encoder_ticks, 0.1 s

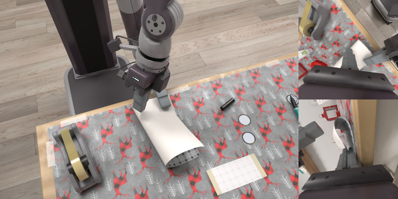R joints -59 86 11 72 60 -76 -99, 486 149 16, 99 0 -16, -16 0 -99, 6. L joints -8 38 26 92 56 18 -10, 499 73 78, 20 -29 -94, -55 76 -35, 0. Torso joints 683. Camera 770 -2 573, -48 18 -86, 33 95 1
1382,3031,2172,2869,2735,1189,918,6,1962,2480,2345,3091,2688,2254,1934,0,683

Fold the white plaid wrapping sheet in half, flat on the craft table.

1383,3033,2172,2869,2733,1201,917,6,1963,2481,2342,3091,2685,2255,1936,0,682
